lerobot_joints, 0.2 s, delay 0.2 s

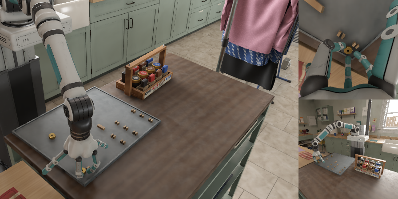R joints 22 68 59 0 53 -4, 699 -260 916, 0 0 -100, 95 -30 0, 33, tips 0 -24 146, 112 -36 130, 14 19 147, -15 20 147, -113 -36 129. Torso joints 822. Base. Camera 1215 -725 1683, -43 70 -57, 82 57 9
{"j1.pos": 22.2, "j2.pos": 68.5, "j3.pos": 58.7, "j4.pos": -0.3, "j5.pos": 52.8, "j6.pos": -4.2, "grip.pos": 21, "thumb_x.pos": 0.0, "thumb_y.pos": -24.0, "thumb_z.pos": 146.3, "index_x.pos": 112.1, "index_y.pos": -36.2, "index_z.pos": 129.6, "middle_x.pos": 14.3, "middle_y.pos": 19.4, "middle_z.pos": 146.8, "ring_x.pos": -14.7, "ring_y.pos": 20.0, "ring_z.pos": 146.7, "little_x.pos": -112.5, "little_y.pos": -36.4, "little_z.pos": 129.3, "t1.pos": 821.9, "forward.pos": 0.0, "left.pos": 0.0, "turn_left.pos": 0.0}

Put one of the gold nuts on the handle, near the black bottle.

{"j1.pos": 22.2, "j2.pos": 69.9, "j3.pos": 57.9, "j4.pos": -0.3, "j5.pos": 52.1, "j6.pos": -4.3, "grip.pos": 14, "thumb_x.pos": 0.0, "thumb_y.pos": -20.0, "thumb_z.pos": 146.3, "index_x.pos": 112.3, "index_y.pos": -36.3, "index_z.pos": 129.4, "middle_x.pos": 10.3, "middle_y.pos": 14.1, "middle_z.pos": 146.9, "ring_x.pos": -11.7, "ring_y.pos": 16.0, "ring_z.pos": 146.7, "little_x.pos": -113.3, "little_y.pos": -36.6, "little_z.pos": 129.5, "t1.pos": 821.9, "forward.pos": 0.0, "left.pos": 0.0, "turn_left.pos": 0.0}
